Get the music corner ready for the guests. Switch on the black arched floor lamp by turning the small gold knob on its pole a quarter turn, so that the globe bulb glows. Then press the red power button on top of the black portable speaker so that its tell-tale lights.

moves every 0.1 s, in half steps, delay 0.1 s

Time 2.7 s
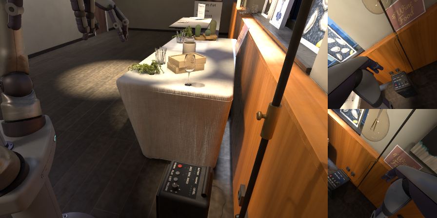C529 R457509341499600500600501492105t516488636i528615637m505616638r482616634 L454531427499600500400499508106t517512636i528385637m506384638r482384634

hold
R508506499500496498500t500506501i499494501m500494500r501494500
R522518499501488494500t500511501i499489501m500488500r501488500
R536530498499478490500t500511501i499487500m500488500r501488500
R549540498500472486500t500512500i499489500m500488500r501489500
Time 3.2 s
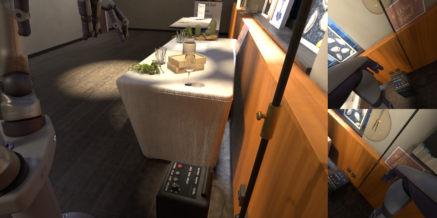C529 R461513341503600501600497501091t517498637i527604638m505606638r483606634 L454531427499600500400499508106t517512636i528385637m506384638r482384634

R557544499498468480500t500511500i499490500m500488500r501489500
R558546503497468475500t500511500i499489500m500488500r501488500
R556546505495470475500t500501500i500500499m500499500r501494500
R556546507493472473500t500511500i500494500m500498500r500495500
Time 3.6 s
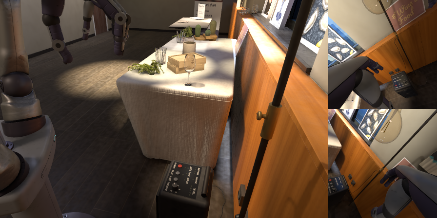C529 R473522341516599501596484522068t517509637i526593638m506593638r484594634 L454531427499600500400499508106t517512636i528385637m506384638r482384634

R555544509493474471500t500501500i500498500m500497500
R555544512494476469500t500503500i499495500r500497500
R555544514492478469500t500502500m500499500
R557544515490480469500t501518498i499490499m500496499
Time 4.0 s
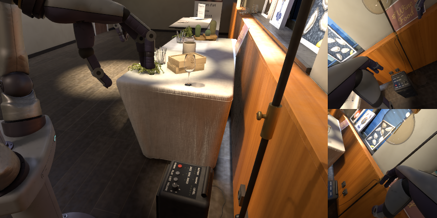C529 R487533344538592501583465542061t517512637i526590638m505591638r485590634 L454531427499600500400499508106t517512636i528385637m506384638r482384634

R556544517490482469500t500501500i500499500m500498500
R554544518490484467500t500506499i500496500m500496499
R554544522488486466500t499491500i500504500m500500501
R556544523488488464500t500495500m500501500
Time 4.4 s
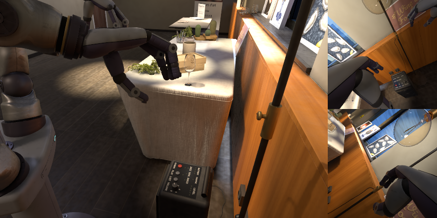C529 R500542348559581500567450555051t517519636i526586638m506588637r485590634 L454531427500600500400499508106t517512636i528385637m505384638r482384634

R558542523488490464500
R558540523486494464500
R557540525486496464500
R556538525486498464500
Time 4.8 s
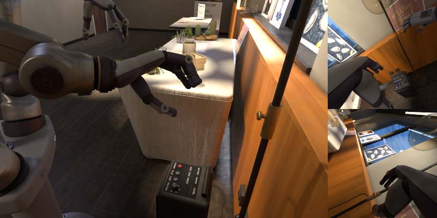C529 R513550353578562497549441564058t517514637i526589638m506590638r485590634 L454531427500600501400500508106t517512636i528385637m506384638r482384634

R556538525486500464500
R556536525488502464500
R556534523488504464500
R556530521488508464500
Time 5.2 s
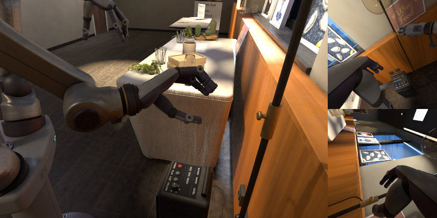C529 R525557357592539491534437569058t517514637i526589638m506590638r485590634 L454531427500600501400500508106t517512636i528385637m506384638r482384634

R554526518488510464500
R551522514490512465500
R547518508492514469500
R540514505493514471500
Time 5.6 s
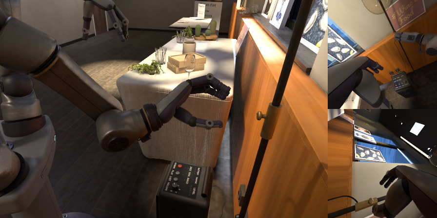C529 R536561360597517482525435572058t517514637i526589638m505590638r485590634 L454531427500600501400500508106t517512636i528385637m506384638r482384634

R530508502495510477500
R520504498496508483500
R510502499497506490500
R506502501
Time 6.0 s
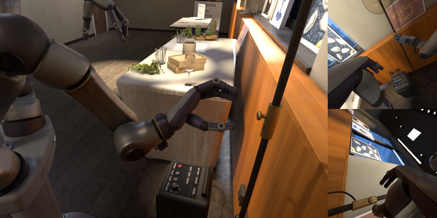C529 R542562359597501474520435573058t517514637i526589638m505590638r485590634 L454531427500600500400499508106t517512636i528385637m505384638r482384634

hold
hold
R502500500t500501500r500499500
R519500494t500505500i499494500m500494500r501494500
R540502489i499490500m500489500r501490500
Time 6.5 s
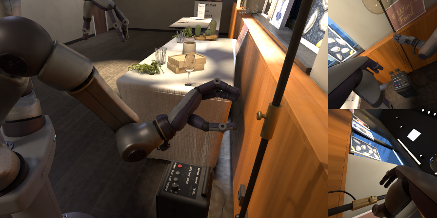C529 R542562359596500473520435573058t517514637i526589638m505590638r485590634 L454531427499600500400499508106t517512636i528385637m505384638r482384634

R548504487t500505500i500495500m500494500r500495500
R544502487t500504500i500496500m500495500r500495500
R538500488t500504500i500497500m500498500
R529500491t500504500
